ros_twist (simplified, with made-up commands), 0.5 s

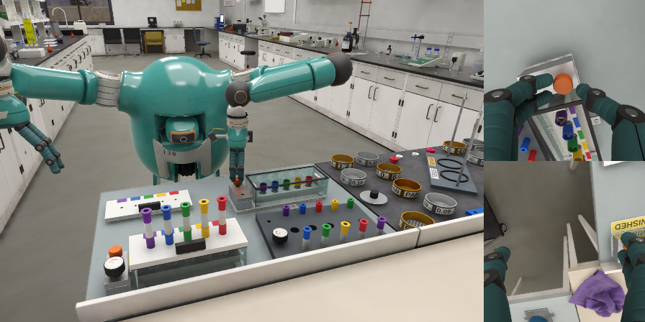R 553 -315 237, 1 0 -100, 0 100 0, 126, tips 0 -75 146, 12 74 147, -12 74 147. L 365 163 94, 2 -1 -100, -98 20 -2, 27, tips 0 22 145, 12 -21 146, -12 -21 147. Camera 1217 45 527, -90 14 -41, 15 99 1

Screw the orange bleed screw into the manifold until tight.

right_twist: {linear: {x: 0.000, y: 0.000, z: 0.000}, angular: {x: 0.00, y: 0.00, z: 0.00}}
right_gripper: {position: 0.126}
right_thumb: {thumb_x: 0.000, thumb_y: 0.000, thumb_z: 0.000}
right_index: {index_x: 0.000, index_y: 0.000, index_z: 0.000}
right_middle: {middle_x: 0.000, middle_y: 0.000, middle_z: 0.000}
left_twist: {linear: {x: 0.003, y: -0.004, z: -0.001}, angular: {x: 0.00, y: 0.00, z: 2.09}}
left_gripper: {position: 0.027}
left_thumb: {thumb_x: 0.000, thumb_y: 0.000, thumb_z: 0.000}
left_index: {index_x: 0.000, index_y: 0.000, index_z: 0.000}
left_middle: {middle_x: 0.000, middle_y: 0.000, middle_z: 0.000}
